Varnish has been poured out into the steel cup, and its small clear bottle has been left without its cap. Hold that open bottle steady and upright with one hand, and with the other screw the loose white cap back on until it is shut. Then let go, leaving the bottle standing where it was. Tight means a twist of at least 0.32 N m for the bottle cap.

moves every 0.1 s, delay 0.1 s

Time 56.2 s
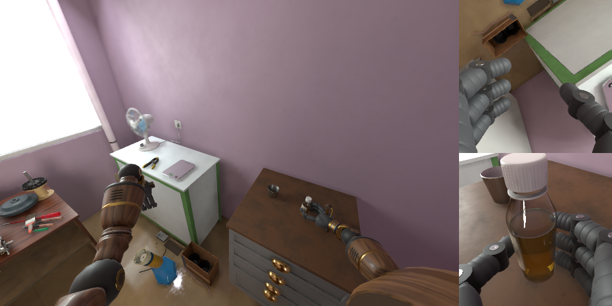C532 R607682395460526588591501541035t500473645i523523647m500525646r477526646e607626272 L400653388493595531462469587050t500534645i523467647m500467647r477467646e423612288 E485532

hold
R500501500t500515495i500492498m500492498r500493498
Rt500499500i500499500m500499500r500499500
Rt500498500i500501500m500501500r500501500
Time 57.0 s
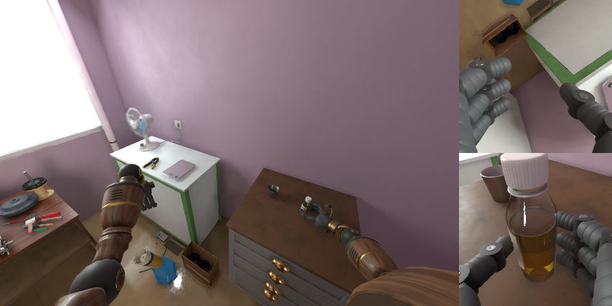C532 R607683395460526588591501541042t500469645i523527647m500529646r477529646e606626272 L400653388493595531462469587050t500534645i523467647m500467647r477467646e423612288 E485532

Rt500487500m500513500r500513500
hold
Ri500504500
Rm500501500
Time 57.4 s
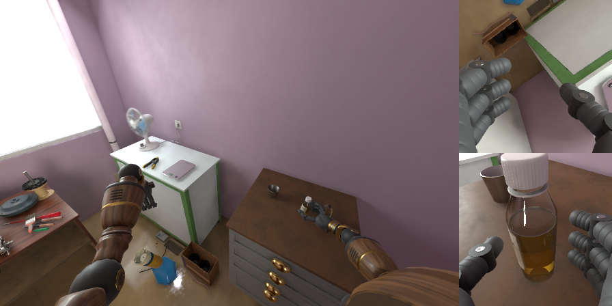C532 R607683395460526588591501541068t500456645i523543646m500543646r477543646e606626272 L400652388493595531462469587050t500534645i523467647m500467647r477467646e423612288 E485532

hold
R501499498499500500500
R503498494
R505497488498500499500
R508495482497500498500
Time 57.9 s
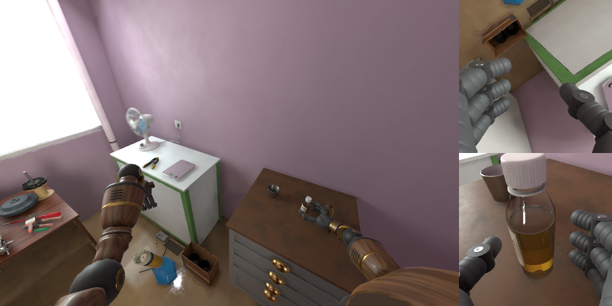C532 R608682393460527587591501541069t500456645i523543646m500543646r477543646e608625271 L400653388493595531462469587050t500534645i523467647m500467647r477467646e423612288 E485532

R511491479494500497500
R511487478491500496500
R509483480489500494500
R507480483486500493500
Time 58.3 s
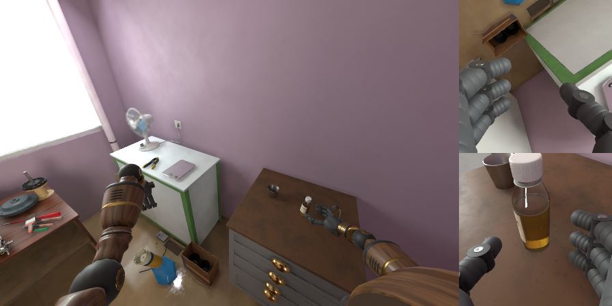C532 R612678384462539584591501541069t500456645i523543646m500543646r477543646e618619261 L400652388493595531462469587050t500534645i523467647m500467647r477467646e423612288 E485532

R506478486485499493500 L500500500
R505478488487499494500
R504482490489500495500 L500499499
R503488494492500496500 L500499500
